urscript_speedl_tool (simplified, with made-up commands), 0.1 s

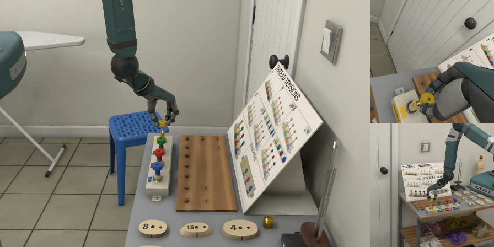R -72 512 989, 0 100 0, 87 0 50, 18, tips 15 30 125, 21 64 126, 4 62 125. Camera 615, 0 46 89, 100 0 0

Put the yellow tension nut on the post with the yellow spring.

speedl(in_tool([0.005, 0.000, 0.031, 0.00, 0.00, 0.00]), a=5)
rq_move(247)
set_thumb([0.000, 0.000, 0.000])
set_index([0.000, 0.000, 0.000])
set_middle([0.000, 0.000, 0.000])
